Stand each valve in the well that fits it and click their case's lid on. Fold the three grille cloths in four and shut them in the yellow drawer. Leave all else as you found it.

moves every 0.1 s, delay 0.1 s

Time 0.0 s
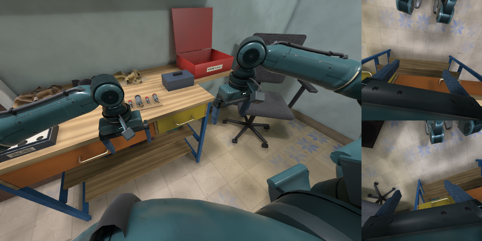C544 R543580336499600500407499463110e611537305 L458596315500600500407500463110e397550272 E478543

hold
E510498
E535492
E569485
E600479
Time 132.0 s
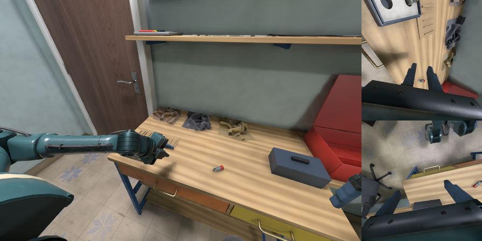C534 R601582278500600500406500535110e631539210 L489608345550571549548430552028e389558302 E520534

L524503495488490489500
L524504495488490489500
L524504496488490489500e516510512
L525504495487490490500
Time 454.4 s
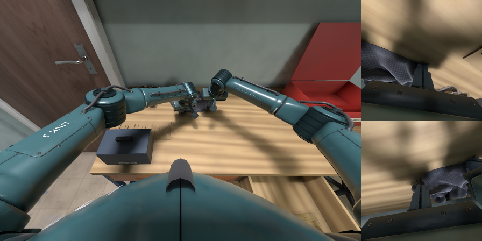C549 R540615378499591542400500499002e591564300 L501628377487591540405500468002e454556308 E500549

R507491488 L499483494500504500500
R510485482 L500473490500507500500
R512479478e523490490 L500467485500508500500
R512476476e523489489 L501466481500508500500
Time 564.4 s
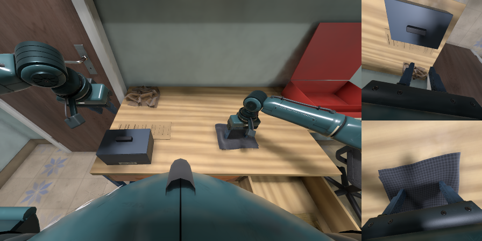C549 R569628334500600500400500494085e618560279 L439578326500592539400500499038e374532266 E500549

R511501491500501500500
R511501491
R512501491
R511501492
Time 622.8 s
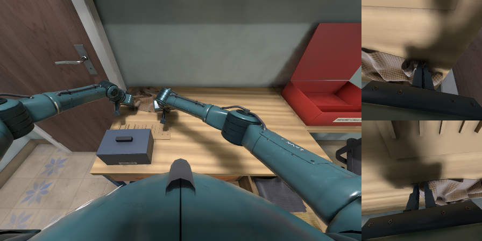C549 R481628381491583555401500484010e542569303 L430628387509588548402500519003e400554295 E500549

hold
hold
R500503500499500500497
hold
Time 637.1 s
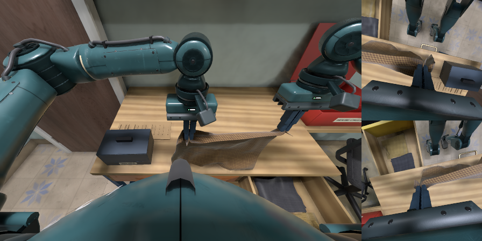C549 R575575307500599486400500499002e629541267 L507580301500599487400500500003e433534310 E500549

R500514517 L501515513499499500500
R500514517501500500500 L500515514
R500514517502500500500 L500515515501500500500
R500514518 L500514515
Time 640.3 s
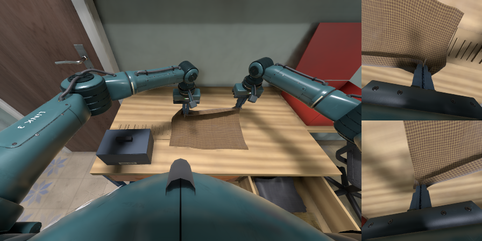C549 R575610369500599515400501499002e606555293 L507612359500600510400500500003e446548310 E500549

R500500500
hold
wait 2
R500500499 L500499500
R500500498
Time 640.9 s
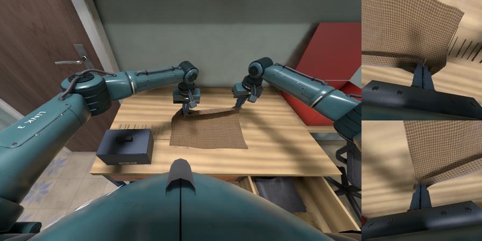C549 R575610369500599515400501499002e606555293 L507612359500599510400500500003e446548310 E500549

R500499494 L499497501501500500500
R499499491501501500500 L498496501502500500500
R498498487 L497495501503500500500e494494501
R498498485502501501500 L497495501503500500500e494493501
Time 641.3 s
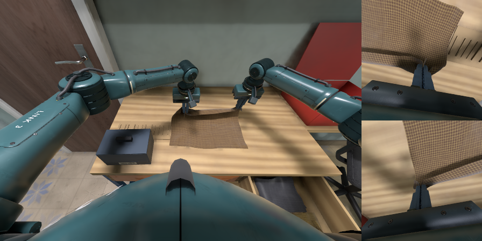C549 R574610366501599516400501500002e609555290 L507610359500599513400500500003e445546310 E500549

R498498483502501501500 L497496499502500500500
R498498482502501500500 L497497497502500500500
R498498482502501500500 L497499495502501500500
R498499483502502500500e511496489 L497501493
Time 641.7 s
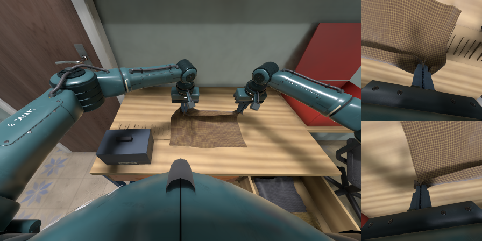C549 R573609358500598520400500501002e615555285 L505609358500599516400500501003e441545310 E500549

R498500483502502500500 L498503492501501500500
R497501483503501500500 L498503492501501501500
R497502483503501500500 L497503492501501501500
R498503483504502500500 L498503492501501500500
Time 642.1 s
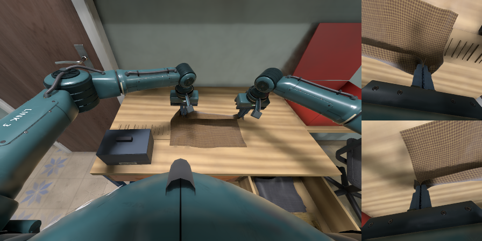C549 R572609351501597524400500504002e619554280 L504610355500598518400500502003e438545310 E500549

R498503483504502500500 L498503492501501500500
R497503483504501500500 L498503492501501500500
R497503483504501500500 L498503492501501500500
R498503483504501500500 L498504493501502500500
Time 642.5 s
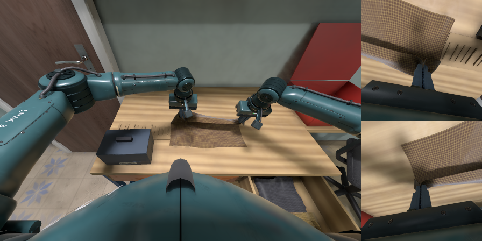C549 R571611343502595531400500506002e623555274 L504612351501598519400500504003e435546310 E500549

R498503483504502500500 L498504493
R498504483504502499500 L498504492500501500500
R498505484504501499500 L498505492500501500500
R498506484504501500500 L499505493
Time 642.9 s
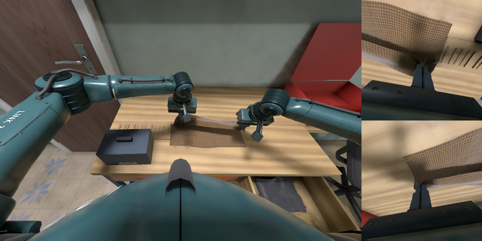C549 R570612336503593537400500508002e626555269 L503613348501598520400500506003e433547310 E500549

R498507484504502500500 L498505493500501500500
R498507484504502500500 L498505492
R498507485504501499500 L498505493500501500500
R499506486504501499500 L499504493
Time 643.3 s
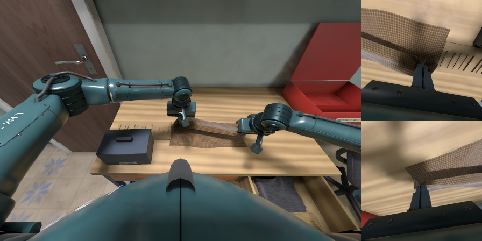C549 R569615329504590542400500510002e628555264 L502616345502598520400500508003e431548309 E500549

R499505488503501500500 L499504495500501501500
R499504490502501500500 L499503496
R500503494 L499502497500501500500
R500502497501501499500
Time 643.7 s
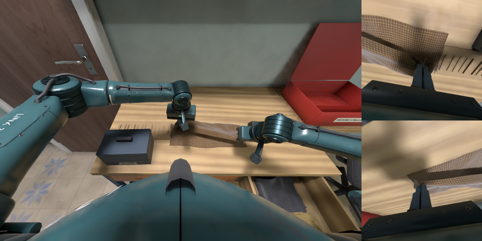C549 R568617325505589546401500511002e629556262 L502617342502598520400500509003e431549309 E500549

hold
R501501499500500500500
R501500500
hold
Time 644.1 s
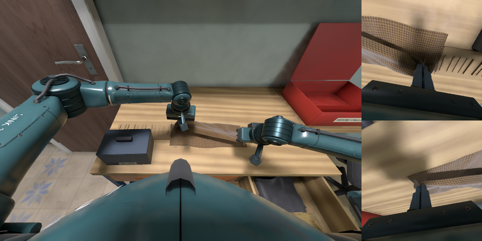C549 R569617325505589546401500511002e629556261 L502617342502598520400500509003e431549309 E500549

hold
R502501499501499500500 L500501499
R503502498501497500500 L500503498501501500500
R505504497501497499500 L500505496502502500500e498498500
R507505498501498499500 L500506495503502500500
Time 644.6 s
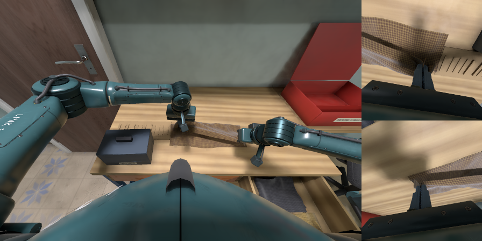C549 R569618324504588547400500508002e630555259 L502618342503598521401500511003e430549309 E500549

R506506498 L500506495503502500500
R506508498 L500506495502502500500
R503509500 L500507497501501501500
R501510501 L501508498501501501500
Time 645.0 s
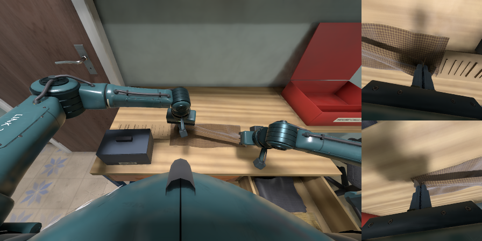C549 R571621324503588548400500507002e630555258 L503620340504597524401501514003e430549309 E500549

R499510501 L502509499
R499510501e498501505 L502509499
R498509502e498502505 L503509499
R498508502 L503508500
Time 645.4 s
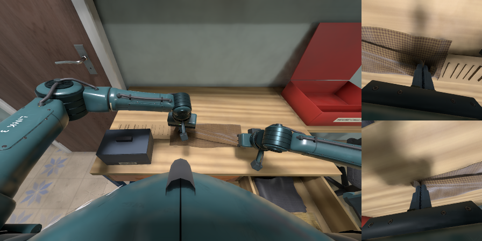C549 R571625325504588548400500507002e629557260 L504624339503597524401500514003e431551309 E500549

R498508501 L502507500
R499505501 L502505499
R499503501
R500502500
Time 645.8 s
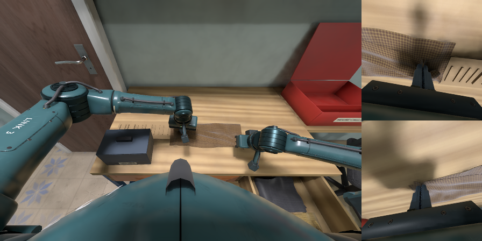C549 R570627325504587548400501507002e629558261 L505626339503597524401500514003e432553308 E500549

hold
hold
R501502500500500500510
R502502500500500500508
R503502500
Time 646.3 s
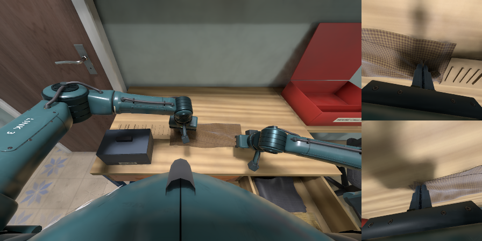C549 R570627325504587549400500507010e629558260 L505626339503597524401500514003e432553309 E500549

R503502499499500500505
R504502499
R504502500500500500506
R504502500
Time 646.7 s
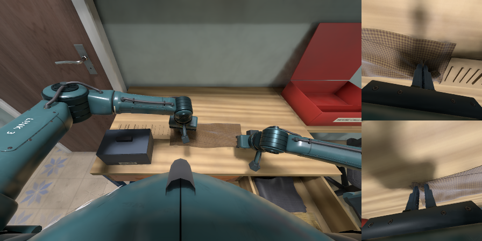C549 R572627325504587548400500507018e629557259 L505626339503597524401500514003e432553309 E500549

R504502499500500500505
R504502499
R503502500499500500506
R503502500
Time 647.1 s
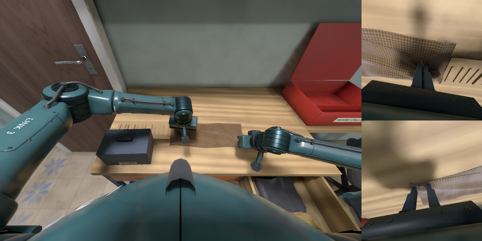C549 R573627325504587549400500507028e630557259 L505626339503597524401500514003e432553308 E500549

R503502500
hold
R502502499
hold
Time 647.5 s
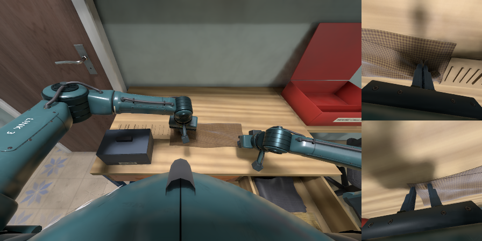C549 R574627325504587548400500507030e630556258 L505626339503597524401500514003e432553309 E500549

hold
hold
L500502500
L500504500
L500505500
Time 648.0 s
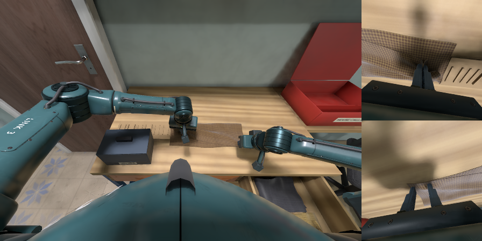C549 R574627325504587548400500507030e630556258 L505627339504597524401500514003e433553308 E500549

L500504500
L500503499
hold
L500503500
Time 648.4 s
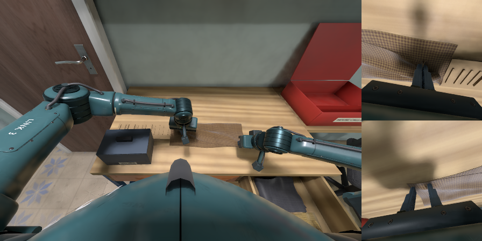C549 R574627325504587548400500507030e630556258 L505628339504597525401500514003e433554308 E500549

hold
L500503500499500500510
L499503500500500500505
L498502500500500500503
L498500500
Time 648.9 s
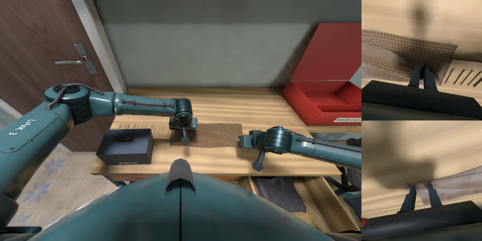C549 R574627325504587548400500507030e630556258 L505628339504597525401500514007e432554308 E500549

L497500500500500500505
hold
L498501500500500500504
L498501501
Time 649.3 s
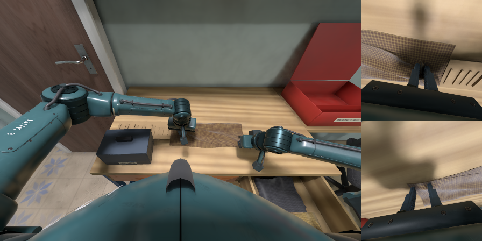C549 R574627325504587548400500507030e630556258 L504628339504597525401500514017e431554308 E500549

L497500500500500500505
L497500500
L497501501500500500504
L498501501
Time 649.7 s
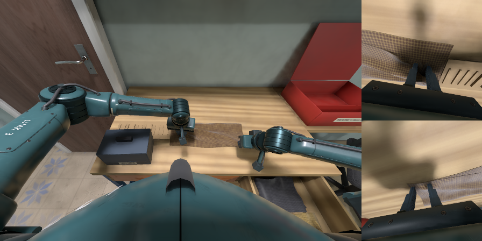C549 R574627325504587548400500507030e630556258 L502628339504597525401500514026e430554308 E500549

L498500500
hold
hold
hold
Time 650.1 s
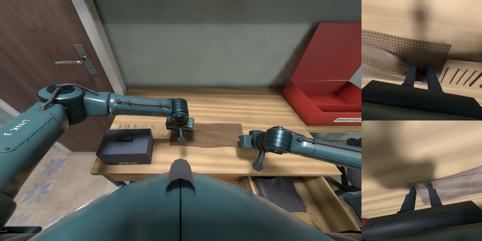C549 R574627325504587548400500507030e630556258 L502628339504597525401500514026e429554308 E500549

hold
L500497500
L500493499499500500503
L500488498499501501500
L500486498499504501504
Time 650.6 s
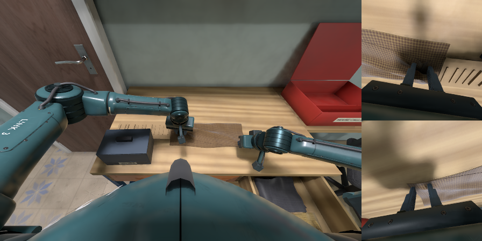C549 R574627325504587548400500507030e630556258 L501625338503597524401500515029e429552308 E500549

L500486499497509502500
L500488500495514503504e501489502
L500489501494516504500e505488503
L499491501494517505503
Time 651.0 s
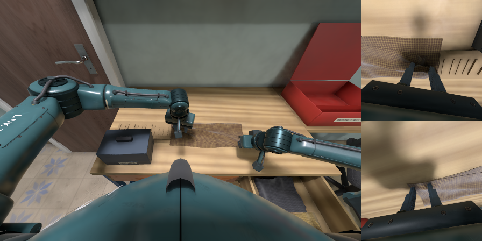C549 R574627325504587548400500507030e630556258 L501620338503598517406497533037e429548309 E500549

L499491502494517504500
L500492502495517504500
L500494503496517503500
L500497504497517502504
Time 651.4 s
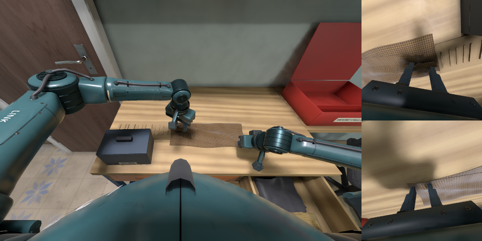C549 R574627325504587548400500507030e630556258 L501616339501600510417495556040e431546309 E500549

L500499504497518501500
L501499504497518501500
L501500503497518501500
L501500503498518501505
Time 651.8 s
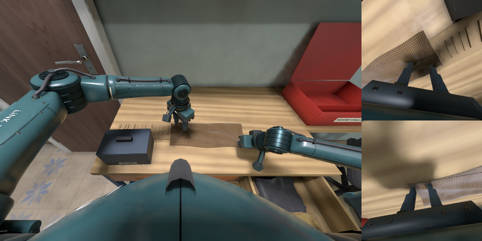C549 R574627325504587548400500507030e630556258 L501616341501600505435497576044e433546310 E500549

L500500504498518501500e504497501
L500499504498518501500
L501499504498518501500
L501501503498518501500
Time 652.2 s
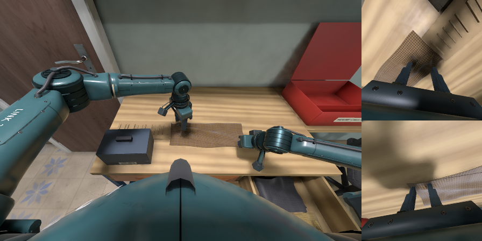C549 R574627325504587548400500507030e630556258 L501615342501600501459499591049e434545310 E500549

L500502502499518501500
L500503501500518501503
L500504502500517500500
L500504502500517500500
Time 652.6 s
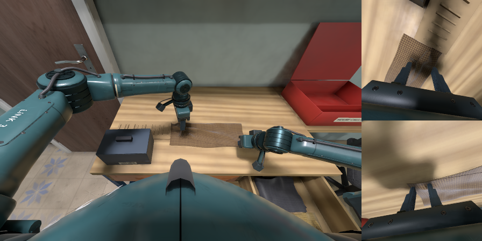C549 R574627325504587548400500507030e630556258 L502617343500600500485500599052e436546310 E500549

L500502501500513500500
L500501500500509500500
L500501500
L500501501500501500500
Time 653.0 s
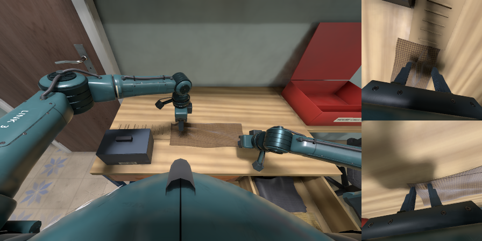C549 R574627325504587548400500507030e630556258 L501617343500600500499500600052e436546310 E500549

hold
hold
L500503500
L499506500
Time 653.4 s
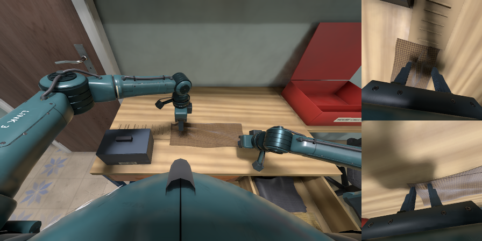C549 R574627325504587548400500507030e630556258 L501618343500600500499500600052e436547310 E500549

L499509500e501501500
L499510500
L500509500
L499509500
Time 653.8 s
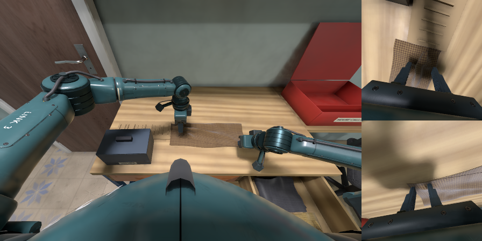C549 R574627325504587548400500507030e630556258 L501622343500600500499500600052e436548310 E500549

L499509501
L500510501
L500510500
L500509500
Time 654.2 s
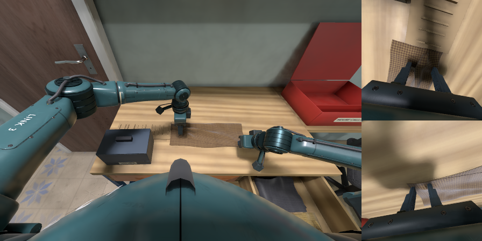C549 R574627325504587548400500507030e630556258 L501626343500600500499500600052e437550309 E500549

L500508500
L501507500500500500497
L500505500
hold
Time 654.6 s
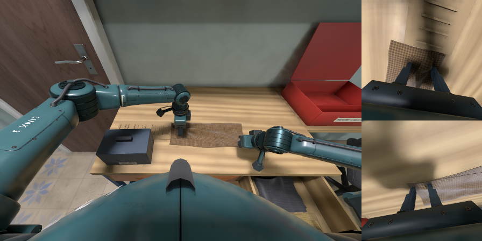C549 R574627325504587548400500507030e630556258 L501629343500600500499500600049e437552309 E500549

hold
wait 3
L500501500500500500506
L500501498500500500511
L500501497
